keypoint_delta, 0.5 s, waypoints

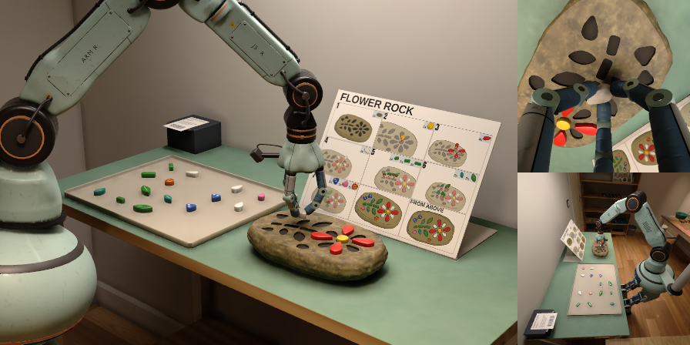R 83 651 1538, -1 100 0, 52 0 85, 18, tips 0 -17 147, 15 8 146, -15 9 147. Base. Camera 753, 0 35 94, 100 0 0

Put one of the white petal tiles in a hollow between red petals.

R563511466509500514495499487t500504499i495498498m505496498 B500500500
